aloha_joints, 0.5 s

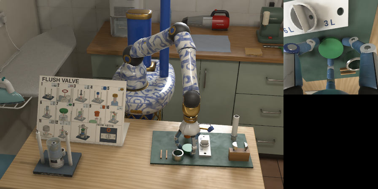R joints -63 51 -37 93 38 48 47, 462 313 25, 1 0 -100, 80 -60 0, 59, tips 0 -38 147, 32 19 147, -32 19 147. Torso joints 577. Base. Camera 1836 309 1102, -85 -13 -51, -14 99 -1
[-1.101, 0.888, -0.639, 1.625, 0.664, 0.846, 0.827, 0.42, 0.000, -0.038, 0.147, 0.032, 0.019, 0.147, -0.032, 0.019, 0.147, 0.577, 0.000, 0.000, 0.000]

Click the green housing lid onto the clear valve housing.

[-1.111, 0.859, -0.655, 1.626, 0.645, 0.872, 0.838, 0.26, 0.000, -0.005, 0.133, -0.006, -0.004, 0.125, 0.006, -0.004, 0.125, 0.577, 0.000, 0.000, 0.000]
